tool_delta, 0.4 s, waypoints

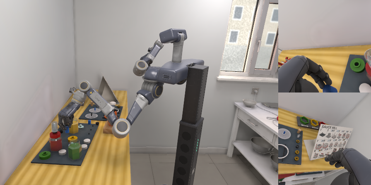R 62 337 1767, 0 100 0, -85 0 52, 96, tips 15 -12 123, 21 106 124, 4 106 125, -13 107 122, -28 104 102. L -363 542 1042, 0 100 -1, 69 0 73, 13, tips 15 -31 124, 24 -58 126, 5 -60 125, -10 -42 56, -22 -41 51. Base. Camera 739, 2 30 95, 100 -6 0

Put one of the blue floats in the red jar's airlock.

R500500500 L590492466500501520487t500488496i499507498m500506497r500498499l501501501 B500500500
